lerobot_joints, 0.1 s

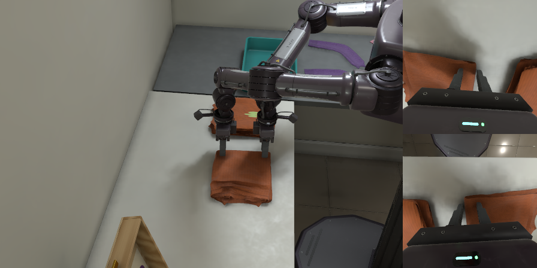R joints 82 -5 -111 76 -62 1 150, 407 112 30, -5 11 -99, -37 92 12, 32. L joints 90 17 -123 68 -65 10 -15, 544 166 30, -5 11 -99, 36 -92 -12, 32. Torso joints 767. Base. Camera 44 1364 1245, 33 -67 -66, -90 -43 -1
{"right_j1.pos": 82.2, "right_j2.pos": -4.9, "right_j3.pos": -111.3, "right_j4.pos": 76.3, "right_j5.pos": -62.0, "right_j6.pos": 0.6, "right_j7.pos": 150.2, "right_grip.pos": 29, "left_j1.pos": 89.7, "left_j2.pos": 16.9, "left_j3.pos": -123.3, "left_j4.pos": 68.4, "left_j5.pos": -65.1, "left_j6.pos": 9.7, "left_j7.pos": -14.9, "left_grip.pos": 29, "t1.pos": 767.4, "forward.pos": 0.0, "left.pos": 0.0, "turn_left.pos": 0.0}

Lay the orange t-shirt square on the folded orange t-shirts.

{"right_j1.pos": 81.3, "right_j2.pos": -5.2, "right_j3.pos": -111.9, "right_j4.pos": 75.2, "right_j5.pos": -61.3, "right_j6.pos": 0.2, "right_j7.pos": 149.6, "right_grip.pos": 29, "left_j1.pos": 88.8, "left_j2.pos": 16.6, "left_j3.pos": -123.6, "left_j4.pos": 67.6, "left_j5.pos": -64.4, "left_j6.pos": 9.4, "left_j7.pos": -15.1, "left_grip.pos": 29, "t1.pos": 767.4, "forward.pos": 0.0, "left.pos": 0.2, "turn_left.pos": 0.0}
